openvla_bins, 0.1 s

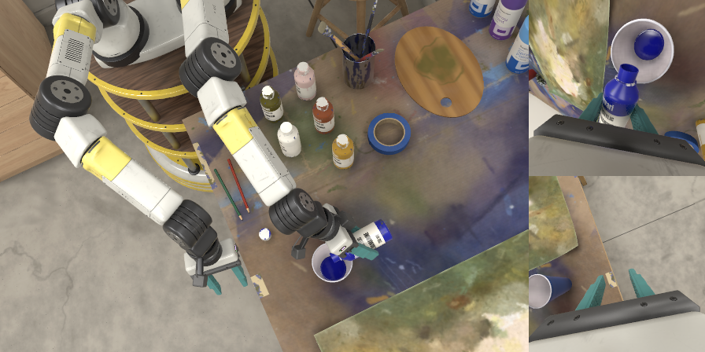R -78 248 1372, 28 59 76, -94 32 10, 52. L 232 156 1374, 67 32 67, -33 -68 66, 53. Camera 1517, -14 -33 -93

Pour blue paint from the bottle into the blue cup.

128 128 128 128 128 128 121 129 129 130 122 117 133 112
